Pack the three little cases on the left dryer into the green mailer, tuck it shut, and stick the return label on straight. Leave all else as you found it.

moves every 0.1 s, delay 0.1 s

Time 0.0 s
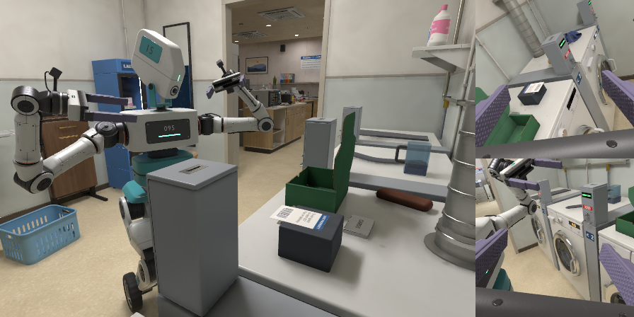C515 R413518468582514555549532419128e329572458 L487503516496521402405531511128e535547600

hold
R500499500 L500498500
R500495500e500495500 L500494500e500494500
R500489500e500489500 L500489500e500489501
R500484500e500483500 L500484500e500484501
R500480500e500480500 L500480500e500480499
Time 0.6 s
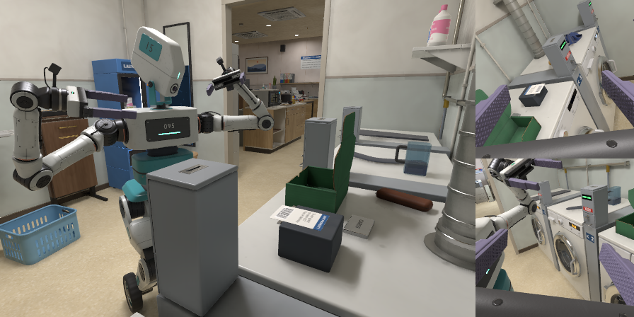C515 R413514468582514555549532419128e329570458 L487500516496521402405531511128e535544599

R500475500e501476499 L500476500e500477497
R500474500e501475499 L500475500e500476498
R500476500e500477499 L500476500e500476499
R500481500e500481500 L500480500e500480500
R500481500e500482500 L500481500e500481500
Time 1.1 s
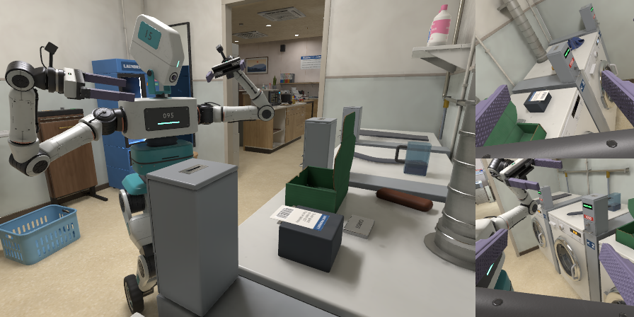C515 R413500468582515555549532419128e329555457 L487486516496521402405530511128e535529598

R500481500e500481500 L500482500e500482500
R500480500e500480500 L500481500e500481500
R500481500e500481501 L500481500e500481501
R500479500e500479500 L500478500e500478500
R500480500e500480500 L500479500e500479500
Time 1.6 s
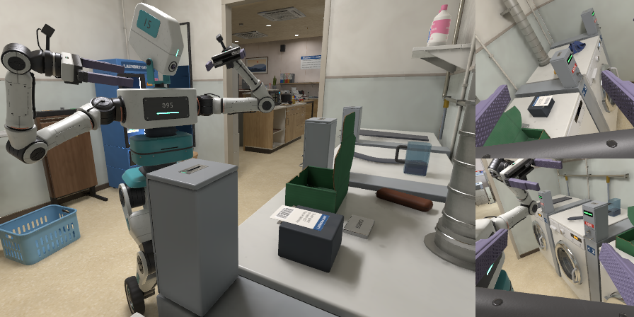C515 R413489468582515555549532419128e330544457 L487474516496521402405531511128e535518598

R500480500e500480500 L500480500e500480500
R500480500e500480500 L500481500e500480501
R500480500e500480500 L500481500e500480501
R500480500e500480500 L500480500e500480500
R500480500e500480500 L500480500e500480500
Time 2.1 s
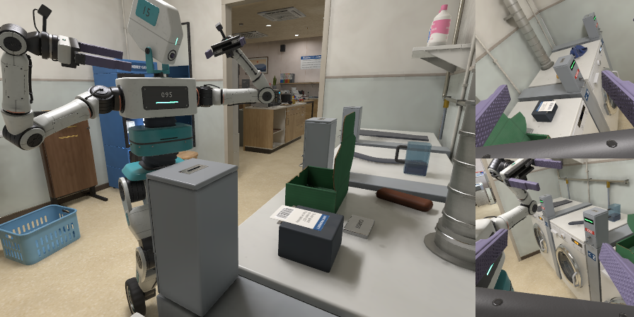C515 R413479468582515555549532419128e330535457 L487465516496521402405531511128e535509599

R500480500e500480500 L500480500e500480500
R500481500e499481500 L500480500e500480500
R500483500e500483500 L500482500e500482500
R500485500e500485501 L500486500e500486501
R500490500e498488503 L500490500e500489504
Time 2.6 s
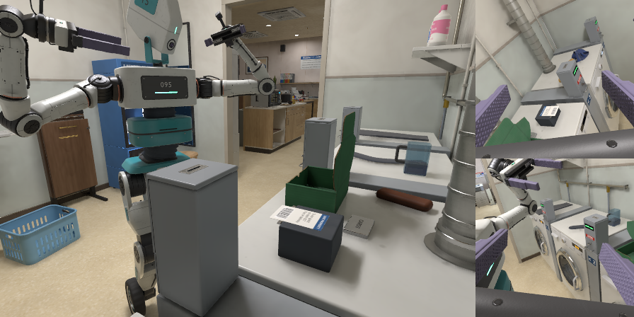C515 R413468468582515555549532419128e329523457 L487453516496521402405531511128e535497599

R500496500
R500499500 L500499500
hold
hold
hold
